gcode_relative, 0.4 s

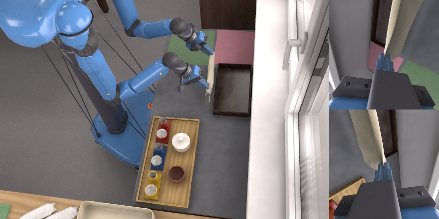R 502 -113 172, 63 0 -78, 78 0 63, 2. L 504 86 173, 63 -1 -78, -78 0 -63, 2. Base. Camera 646 -1025 1479, -20 50 -84, 98 15 -14

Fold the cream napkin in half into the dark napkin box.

T1 G91 G1 X58.4 Y-1.9 Z-0.2 A0.4 B-1.8 C-0.1 S3.4
T2 G91 G1 X58.6 Y-2.2 Z-0.1 A0.1 B-1.8 C0.3 S3.4
